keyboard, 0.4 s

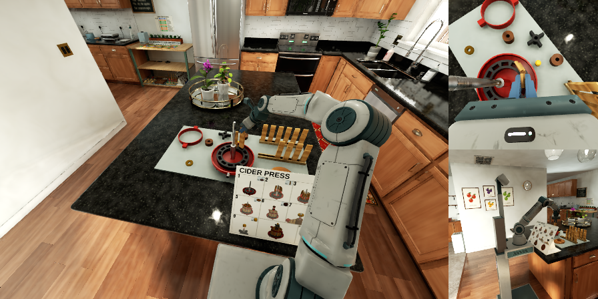R 99 510 678, -38 85 37, 68 -1 73, 8. Base. Head 11 44. Camera 714, 0 70 72, 100 0 0

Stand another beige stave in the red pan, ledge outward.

> a1 f7 x8
